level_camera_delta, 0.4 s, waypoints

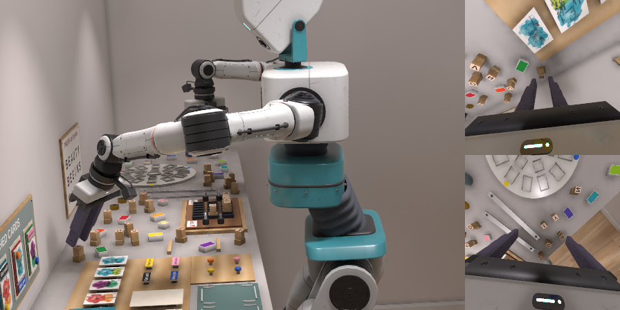R -101 479 2201, 0 100 0, 81 0 59, 128. L -388 543 1574, -44 87 23, -45 0 -89, 32. Base. Camera 1422, -1 22 98, 100 4 0

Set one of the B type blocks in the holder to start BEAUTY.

R500500500 L501525500500500501481 B500500500
